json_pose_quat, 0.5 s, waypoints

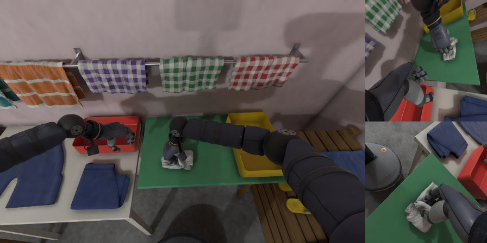R 468 9 856, 7 -47 -88, -12 87 -47, 12, tips 15 34 124, 21 62 125, 4 61 125, -13 62 122, -28 62 109. L 488 240 943, 0 0 -100, -61 79 0, 38, tips 15 -21 124, 21 -74 125, 4 -73 125, -13 -74 121, -28 -75 109. Base. Head 0 50. Camera 127 0 1529, 64 0 -77, 0 -100 0
{"right": {"position": [0.468, 0.009, 0.856], "rotation": [0.019, -0.065, 0.968, -0.242], "gripper": 0.012, "thumb": [0.015, 0.034, 0.124], "index": [0.021, 0.062, 0.125], "middle": [0.004, 0.061, 0.125], "ring": [-0.013, 0.062, 0.122], "little": [-0.028, 0.062, 0.109]}, "left": {"position": [0.488, 0.240, 0.943], "rotation": [0.001, 0.322, -0.947, 0.001], "gripper": 0.038, "thumb": [0.015, -0.021, 0.124], "index": [0.021, -0.074, 0.125], "middle": [0.004, -0.073, 0.125], "ring": [-0.013, -0.074, 0.121], "little": [-0.028, -0.075, 0.109]}, "base": [0.000, 0.000, 0.000], "head": [0.000, 0.874]}

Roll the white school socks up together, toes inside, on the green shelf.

{"right": {"position": [0.467, 0.018, 0.855], "rotation": [0.010, -0.067, 0.992, -0.110], "gripper": 0.031, "thumb": [0.015, 0.024, 0.124], "index": [0.021, 0.070, 0.125], "middle": [0.004, 0.071, 0.125], "ring": [-0.012, 0.071, 0.122], "little": [-0.028, 0.073, 0.109]}, "left": {"thumb": [0.015, -0.020, 0.124], "ring": [-0.013, -0.073, 0.121]}, "head": [0.002, 0.874]}
